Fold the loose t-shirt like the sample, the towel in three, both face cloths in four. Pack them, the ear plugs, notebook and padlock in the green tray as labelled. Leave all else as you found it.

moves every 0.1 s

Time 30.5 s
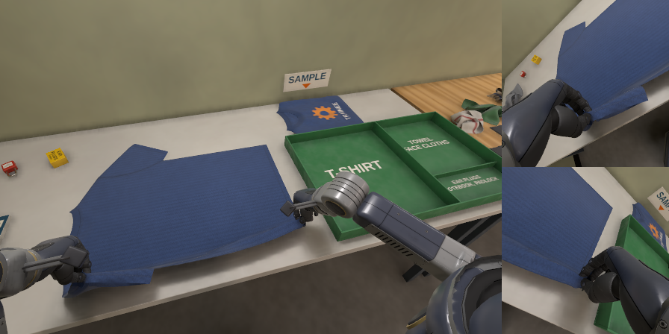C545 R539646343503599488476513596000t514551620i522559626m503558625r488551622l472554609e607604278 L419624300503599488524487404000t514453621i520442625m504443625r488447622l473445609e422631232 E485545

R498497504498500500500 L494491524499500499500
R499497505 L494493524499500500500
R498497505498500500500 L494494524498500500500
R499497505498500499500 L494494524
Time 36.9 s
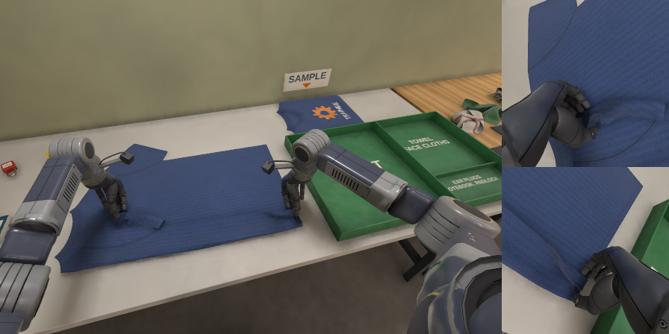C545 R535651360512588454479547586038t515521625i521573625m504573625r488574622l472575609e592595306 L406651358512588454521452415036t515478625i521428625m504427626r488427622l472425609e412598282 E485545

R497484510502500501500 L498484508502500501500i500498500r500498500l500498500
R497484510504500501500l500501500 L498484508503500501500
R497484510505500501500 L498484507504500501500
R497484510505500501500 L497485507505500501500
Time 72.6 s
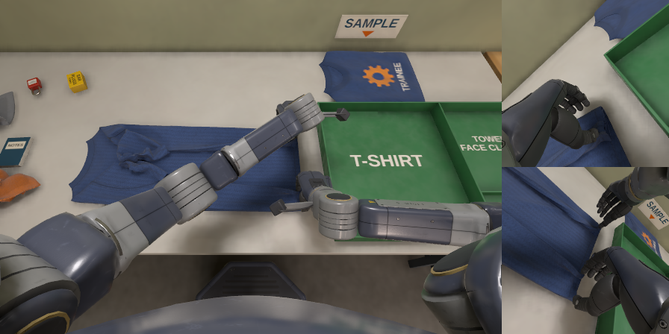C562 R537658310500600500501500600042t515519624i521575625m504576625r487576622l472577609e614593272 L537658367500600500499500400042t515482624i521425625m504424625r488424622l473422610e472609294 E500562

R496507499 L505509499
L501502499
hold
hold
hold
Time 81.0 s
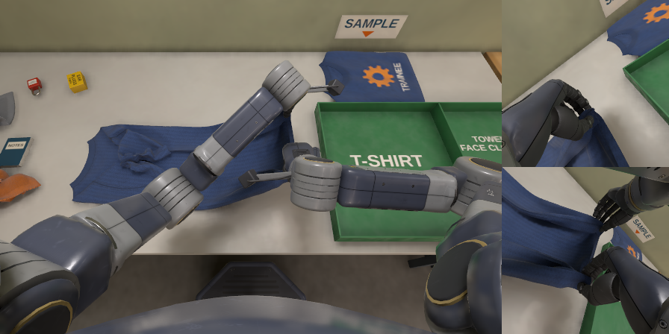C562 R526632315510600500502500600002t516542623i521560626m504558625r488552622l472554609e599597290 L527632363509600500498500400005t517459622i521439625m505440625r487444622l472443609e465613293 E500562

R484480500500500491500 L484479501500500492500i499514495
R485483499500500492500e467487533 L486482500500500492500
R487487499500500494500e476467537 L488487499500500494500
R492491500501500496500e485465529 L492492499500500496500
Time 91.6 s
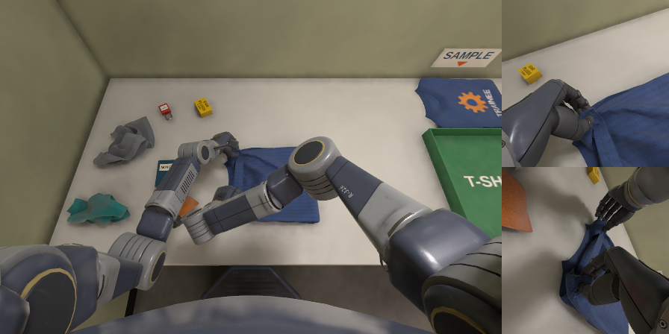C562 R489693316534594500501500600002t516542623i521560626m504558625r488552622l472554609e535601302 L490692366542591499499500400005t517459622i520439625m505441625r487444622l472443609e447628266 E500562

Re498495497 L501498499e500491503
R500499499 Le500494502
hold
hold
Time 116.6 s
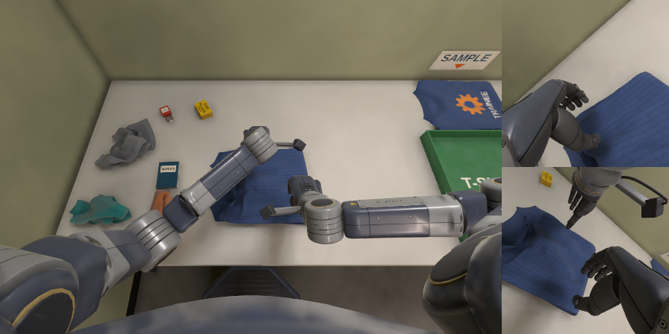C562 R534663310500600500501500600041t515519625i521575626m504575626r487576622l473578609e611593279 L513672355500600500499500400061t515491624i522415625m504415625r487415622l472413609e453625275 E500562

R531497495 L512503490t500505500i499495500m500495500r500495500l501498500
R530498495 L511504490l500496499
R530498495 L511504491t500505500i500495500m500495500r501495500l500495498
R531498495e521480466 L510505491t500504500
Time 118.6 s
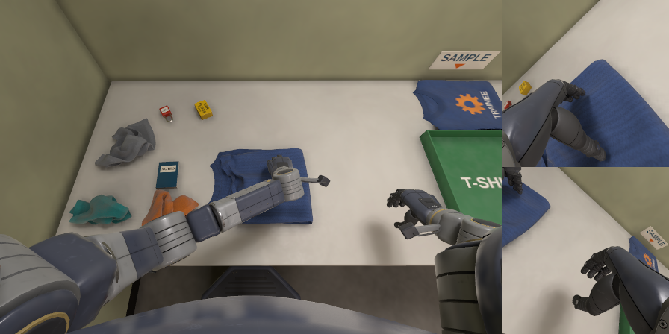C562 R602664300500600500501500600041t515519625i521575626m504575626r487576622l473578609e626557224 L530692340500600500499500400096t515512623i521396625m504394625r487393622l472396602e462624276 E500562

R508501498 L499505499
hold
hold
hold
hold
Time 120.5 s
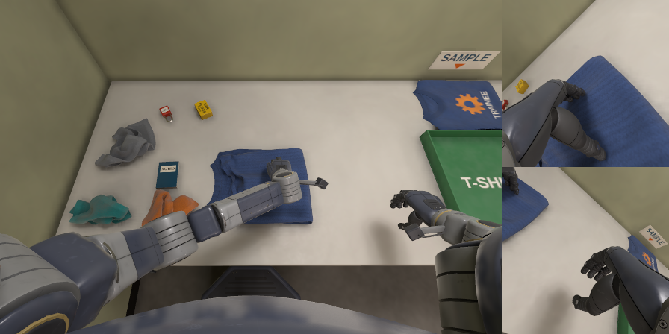C562 R604665299500600500501500600041t515519625i521575626m504575626r487576622l473578609e626557224 L530695340500600500499500400096t515512623i521396625m504394625r487393622l472396602e462624276 E500562

L499502499
L499502499
L499502499
L499502500
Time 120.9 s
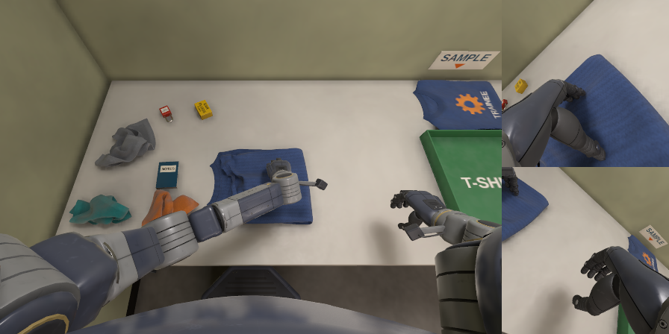C562 R604665299500600500501500600041t515519625i521575626m504575626r487576622l473578609e626557224 L530697340500600500499500400096t515512623i521396625m504394625r487393622l472396602e462624276 E500562

L499502500
L499502499
L499502499
L499503499
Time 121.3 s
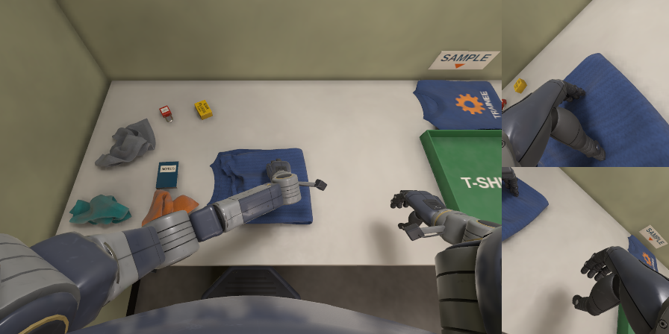C562 R604665299500600500501500600041t515519625i521575626m504575626r487576622l473578609e626557224 L530698340500600500499500400096t515512623i521396625m504394625r487393622l472396602e463623276 E500562

L499503499
L499502499
L499502499
hold
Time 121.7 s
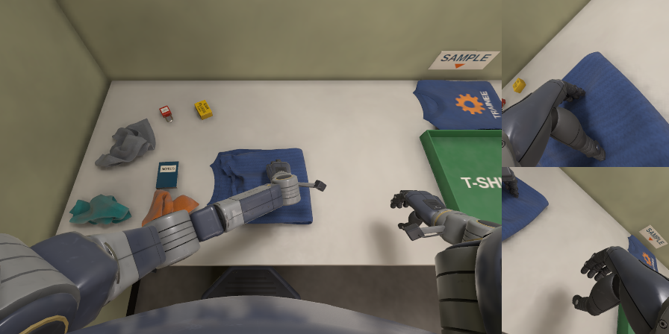C562 R604665299500600500501500600041t515519625i521575626m504575626r487576622l473578609e626557224 L530699340500600500499500400096t515512623i521396625m504394625r487393622l472396602e463623276 E500562

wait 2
Li500497499
hold
L499501499
L499502499
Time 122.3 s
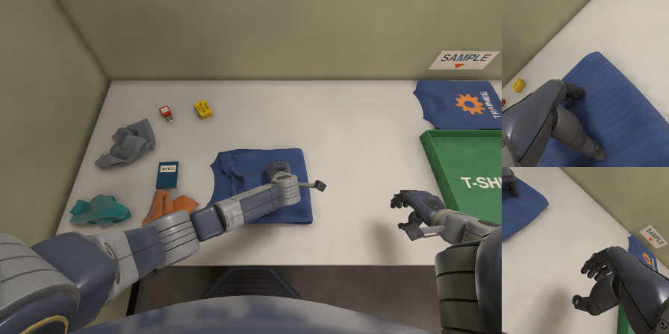C562 R604665299500600500501500600041t515519625i521575626m504575626r487576622l473578609e626557224 L530699340500600500499500400096t515512623i521393624m504394625r487393622l472396602e463623276 E500562

L499502499i500501500
L499502499
hold
L499502499t501500500m500499500
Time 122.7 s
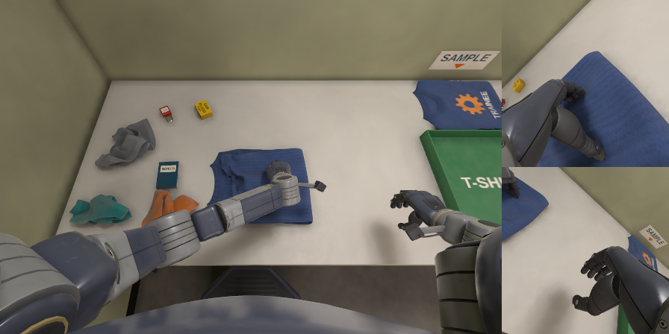C562 R604665299500600500501500600041t515519625i521575626m504575626r487576622l473578609e626557224 L530700340500600501499501400096t515512623i521394624m504394625r487393622l472396602e464623276 E500562

hold
hold
L498502499
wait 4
L501502498499502500500
L504502497499505500500
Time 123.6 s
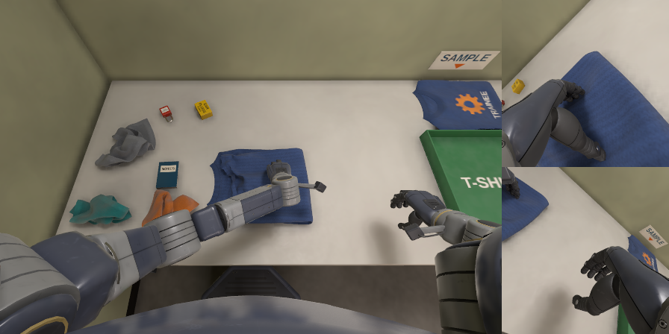C562 R604665299500600500501500600041t515519625i521575626m504575626r487576622l473578609e626557224 L531700340500600501497501400096t515513623i521394624m503393625r487393622l472396602e464623277 E500562

L507502495499509500500t501499500m501500501
L509501493499512500500
L510501492499513500500m502501501
L510502492499513500500m502502501
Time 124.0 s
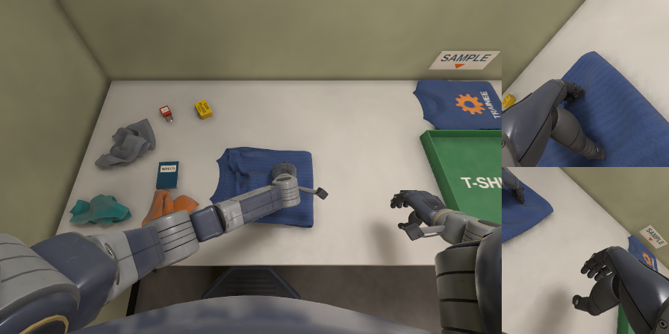C562 R604665299500600500501500600041t515519625i521575626m504575626r487576622l473578609e626557224 L535700338499600501480501402096t516512623i521394624m503392625r487393622l472396602e463623276 E500562

L509502492499513499500
L508502491499513499500m502503501
L508502490499513500500
L507502490499513500500t500499500
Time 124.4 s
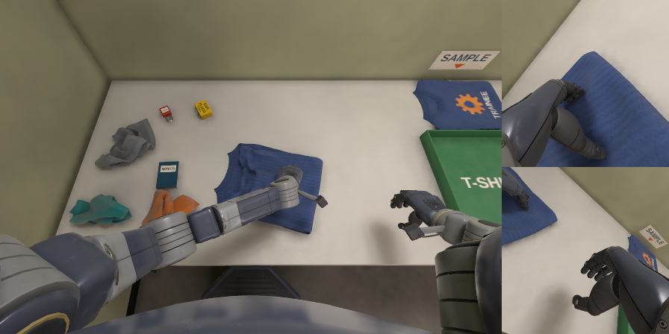C562 R604665299500600500501500600041t515519625i521575626m504575626r487576622l473578609e627557224 L539700335500600501462501408096t516511623i521394624m504392626r488393622l472396602e462624276 E500562

L506502489498513500500m502503500
L504502489498513500500t500498500
L503502489499513500500t500498500
L502502488499513500500t500498500
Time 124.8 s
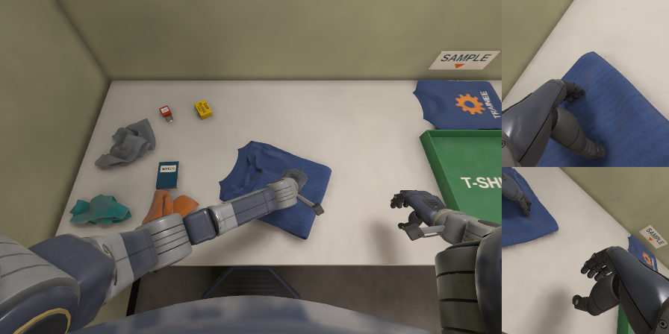C562 R604665299500600500501500600041t515519625i521575626m504575626r487576622l473578609e626557224 L541700331500600500445500416096t516509623i521394624m504393625r488393622l472396602e459624275 E500562

L501502488499513500500t499499500m501503501
L500502487499513500500
L500502486499513500500
L500502486499513501500
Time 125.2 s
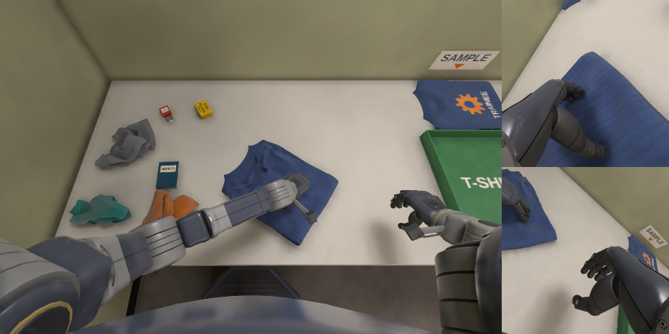C562 R604665299500600500501500600041t515519625i521575626m504575626r487576622l473578609e626557224 L542700326500600500430501428096t516508623i521394624m504394625r488393622l472396602e456625274 E500562

L500501485499513501500
L500502484499513500500
L500502484499513500500
L499502484499513500500
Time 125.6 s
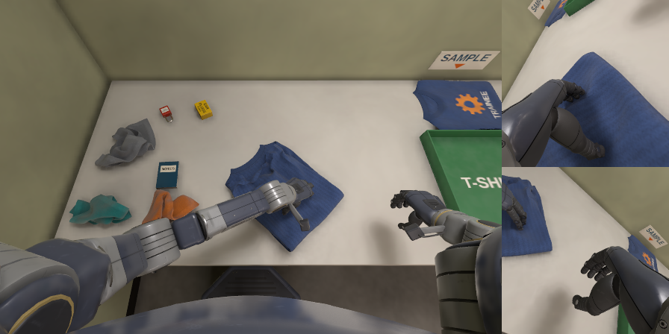C562 R604665299500600500501500600041t515519625i521575626m504575626r487576622l473578609e626557224 L542700320500600500418501443096t516508623i521394624m504394625r488393622l472396602e453626273 E500562

L499502484499513501500
L499501483499513501500
L499501482499513501500m500502501
L499502482499513500500e495498505
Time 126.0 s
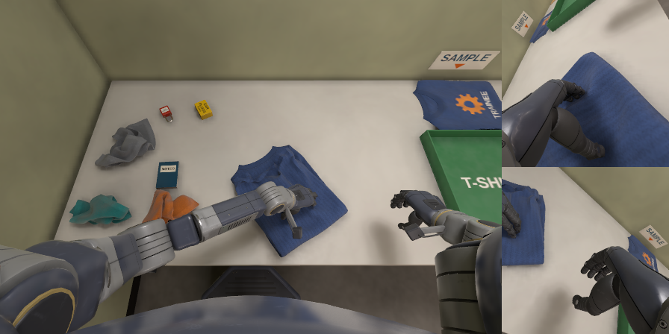C562 R604665299500600500501500600041t515519625i521575626m504575626r487576622l473578609e626557224 L542700314500600500409500459096t515508623i521394624m504394625r488393622l472396602e451626273 E500562

L499502482499512500500
L498501483499511501500
L498502482499510501500m501502500
L498502481499509501500
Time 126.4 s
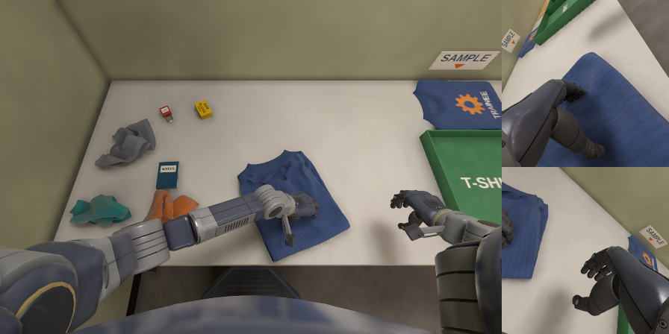C562 R604665299500600500501500600041t515519625i521575626m504575626r487576622l473578609e626557224 L542700308501600500404501473096t515508623i521394624m503394625r488393622l472396602e448626273 E500562

L497501480499508501500
L496501480499508501500
L496501480499508501500
L496501480499508500500m502501500
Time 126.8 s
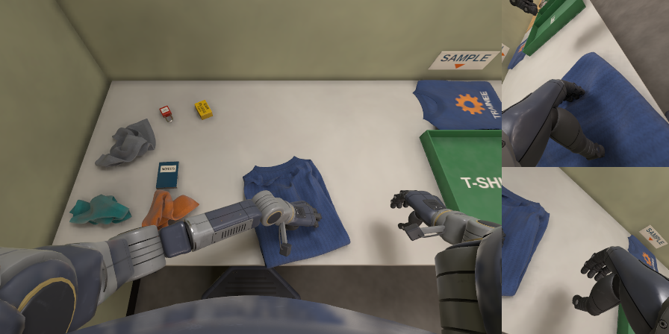C562 R604665299500600500501500600041t515519625i521575626m504575626r487576622l473578609e626557224 L541700300500600500401500484096t515508623i521394624m504394625r488393622l472396602e446627270 E500562

L495501480500508500500
L495501479500508501500t501500500
L495501479499507501500m501501501
L494501480499507501500
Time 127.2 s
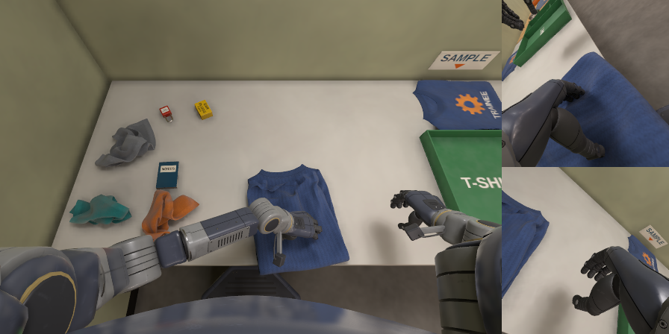C562 R604665299500600500501500600041t515519625i521575626m504575626r487576622l473578609e626557224 L540700292500600499400500495096t515508623i521394624m505394625r488393622l472396602e445628265 E500562

L495501483500506501500
L496501486500505500500
L497501492
hold
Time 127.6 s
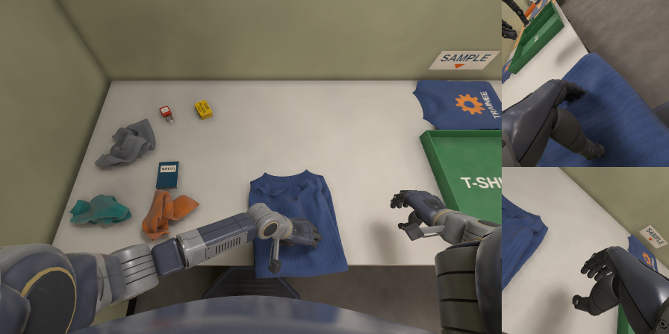C562 R604665299500600500501500600041t515519625i521575626m504575626r487576622l473578609e627557224 L539700288501600500400501500096t516508623i521394624m505394626r488393622l472396602e444629261 E500562

Lm500501500
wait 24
Lm500501501
hold
L498501497500501501500
L498501496500502501500
L498501495500503501500
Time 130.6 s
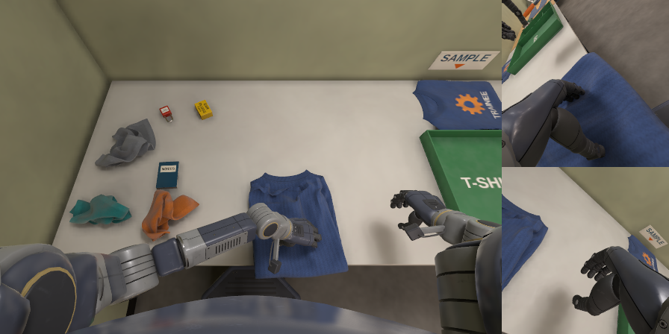C562 R604665299500600500501500600041t515519625i521575626m504575626r487576622l473578609e627557224 L539700287500600500400500501096t516508623i521394624m503393626r488393622l472396602e444629261 E500562

L498501494500504501500
L498502493500504501500m501501500
L498502493500504501500
L497502493500504501500e499499508
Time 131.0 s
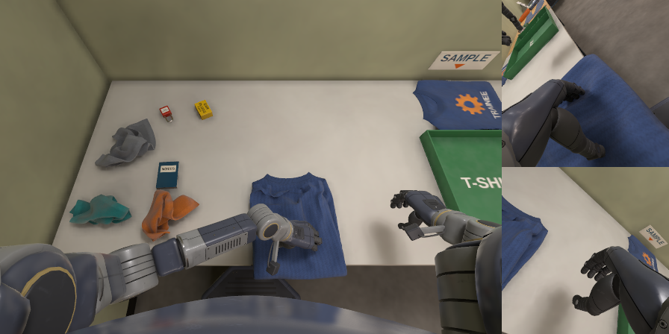C562 R604665299500600500501500600041t515519625i521575626m504575626r487576622l473578609e626557224 L538700286500600500400500507096t516508623i521394624m503393625r488393622l472396602e443629262 E500562

L497501494499504502500e499499508
Le501499505
L499502497500501501500
Lt500503500
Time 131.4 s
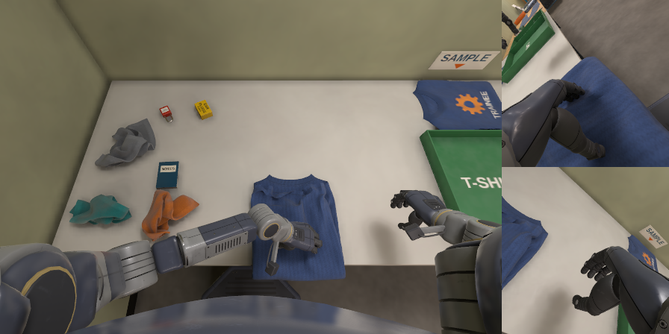C562 R604665299500600500501500600041t515519625i521575626m504575626r487576622l473578609e627557224 L538700284499600500400500510096t516508623i521394624m503393625r488393622l472396602e443629263 E500562

L498501498t499503500m502502500
Lt499503500
Lt499502499
hold
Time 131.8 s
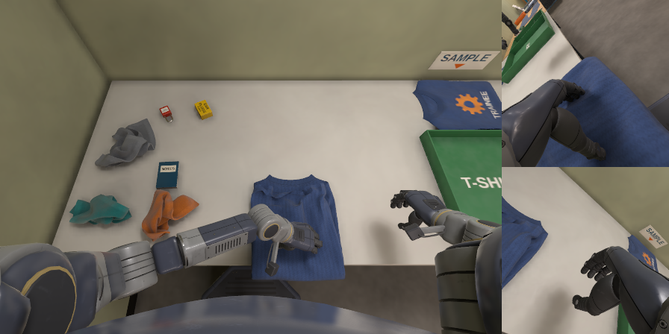C562 R604665299500600500501500600041t515519625i521575626m504575626r487576622l473578609e626557224 L538700284499600500400499510096t515512623i521394624m504394625r488393622l472396602e443629263 E500562

L498500499m501501501
L498495499t500500501
L498489499t500500501
L499482499500500500500
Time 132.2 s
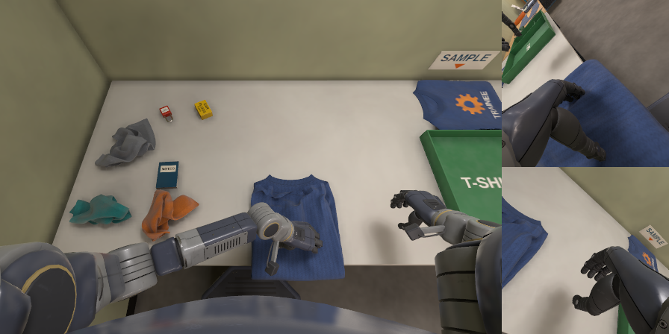C562 R604665299500600500501500600041t515519625i521575626m504575626r487576622l473578609e626557224 L538697284499600500400499510096t515513623i521394624m505395626r488393622l472396602e443629262 E500562

L499478499500498500500t500498501i500502501m499501500r500502500l500501501
L498478499500493500500
L496480499500488500500t500497501i500503501m499503499r500504500l500502501
L495482498500486500500t500494502i500506502m499500500r500504500l500502501
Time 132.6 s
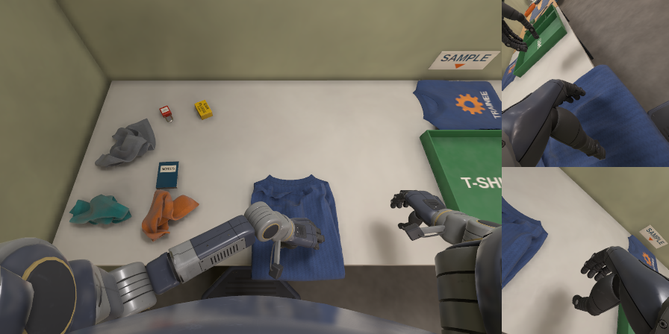C562 R604665299500600500501500600041t515519625i521575626m504575626r487576622l473578609e626557224 L537687284499600499400499497096t515510624i521397625m504397625r488397622l472398603e443630252 E500562

L493482498501485500500t500496501i500503501m500503500l500501501
L491482498501486500500t500495501i500503500m500501500l500501501
L489484498500486500500t500491502i500504501m500503500r500503500l500502501e523490449
L486486498500486501500t500499500i500499499m500503500l500502501
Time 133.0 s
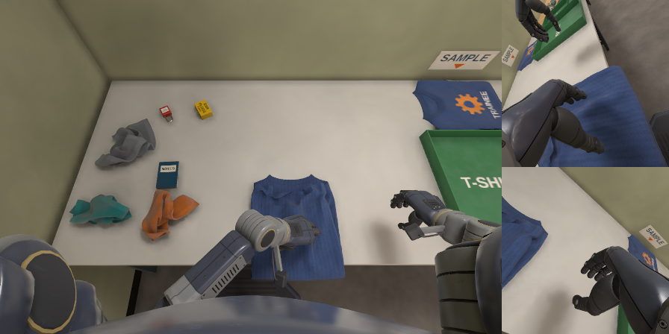C562 R604665300500600500501500600041t515519625i521575626m504575626r487576622l473578609e626557225 L533680284500600499403500475085t515502626i521405627m504399625r488400622l472400605e452628228 E500562

L484487497500486501500t500500499m500505500r500503500l500502501
L483489496501486501500i500496498r500502500
L483491496501487501500t500500499i500496498m500503500r500502500
L485493497500490500500i500496498l500502501
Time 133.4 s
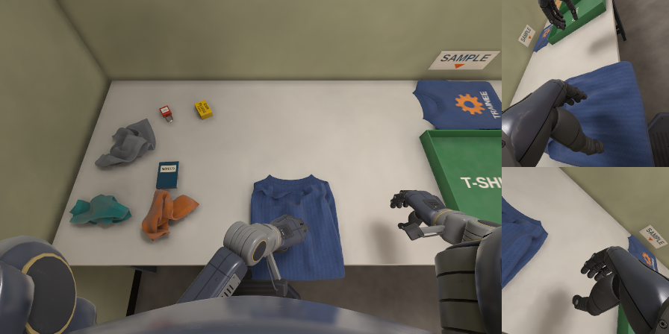C562 R604665300500600500501500600041t515519625i521575626m504575626r487576622l473578609e626557225 L526676283499600500410499456084t515503624i521405627m504404625r488403622l472402605e457622212 E500562

L489496498500492500500i500494498m500501500
L494499499t500492501i500495499m500502500
Lt499500500i500495498m500500499
Li500497499m500499500
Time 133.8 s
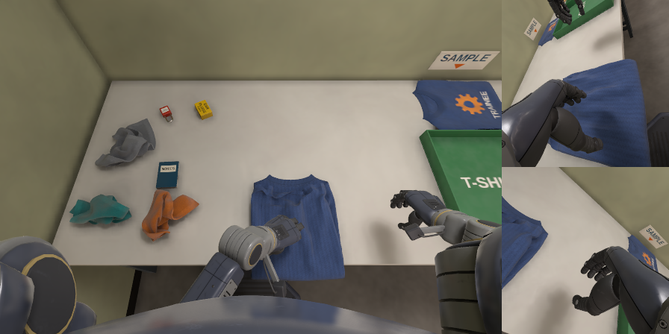C562 R604665300500600500501500600041t515519625i521575626m504575626r487576622l473578609e626557225 L524675283499600500413499451081t515500625i520402627m504405625r488403622l472403606e458619208 E500562

L499500499m500499500
B499499500
B494496500
B485491500
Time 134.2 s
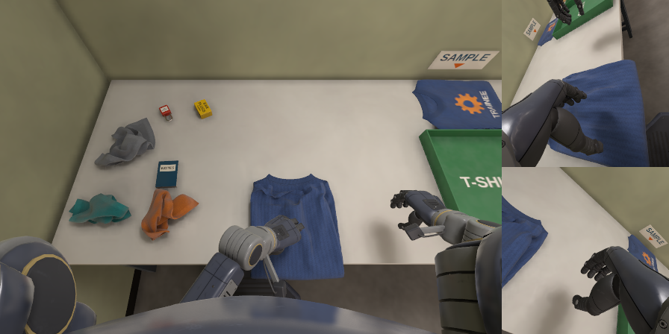C562 R605665299500600500501500600041t515519625i521575626m504575626r487576622l473578609e627557224 L525675282499600500413499451083t515502624i520404627m504404625r488403622l472403606e458619208 E500562

Lt500495500i501494498m500502500 B474485500
Lt501487501i500499500m500504500 B465479500
Lt501480501i500504501m500506500 B458474500
Lt500505499i500498498m500498500 B452471500
